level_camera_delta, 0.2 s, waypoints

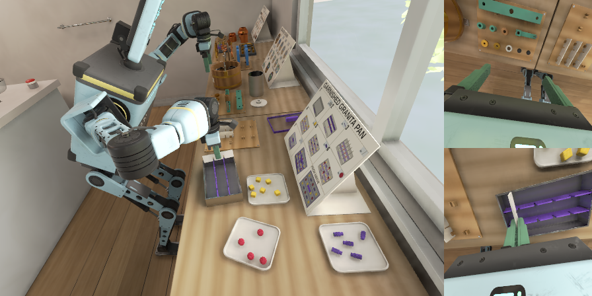R -90 573 710, 6 100 1, 10 0 -99, 2. L -122 402 1239, 1 100 0, -4 0 -100, 110. Base. Camera 659, -8 60 79, 99 13 0

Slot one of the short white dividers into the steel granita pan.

R500504495499500500501 L500500500 B500500500
